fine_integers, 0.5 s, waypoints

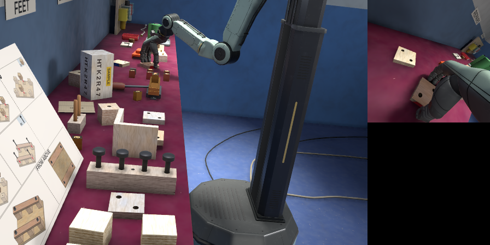R 512 -371 23, 0 0 -100, 62 -78 0, 85, tips 19 4 149, 27 108 150, 5 108 150, -16 108 145. Base. Camera 429 1662 478, -6 -93 -35, -99 2 11
51169,-37143,2341,-29644,-10294,3,8495,1936,375,14901,2733,10781,15003,498,10780,14980,-1636,10849,14545,0,0,0

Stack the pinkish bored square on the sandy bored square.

51173,-37052,1929,-29658,-10279,-2,7831,1936,775,14901,2733,10281,15003,498,10283,14980,-1636,10349,14546,0,0,0
